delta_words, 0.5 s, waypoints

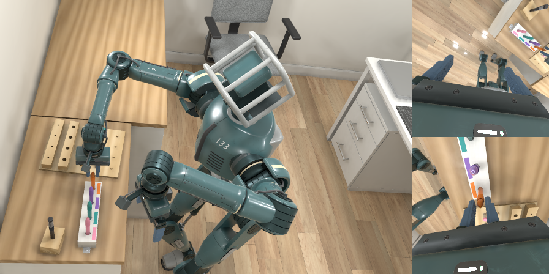R -159 1294 968, 0 100 0, -99 0 -13, 21. L 39 978 612, 0 100 0, -42 0 91, 110. Base. Camera 1428, 14 72 68, 98 -19 0

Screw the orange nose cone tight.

R up 1 ccw 56 L right 0 B500500500
